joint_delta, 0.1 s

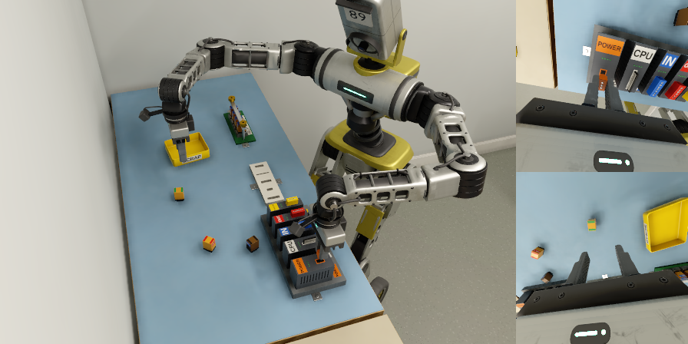R joints 95 50 -85 80 -88 99 -118, 511 -315 1022, 0 0 -100, -54 -84 0, 48. L joints 101 36 -103 85 100 -85 15, 506 185 976, 0 0 -100, -54 -84 0, 13. Torso joints 411. Base. Camera 1132 519 1883, -55 -48 -68, -66 75 0

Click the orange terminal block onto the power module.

R500500500500500499500500 L498497492500499510502487 B500500500
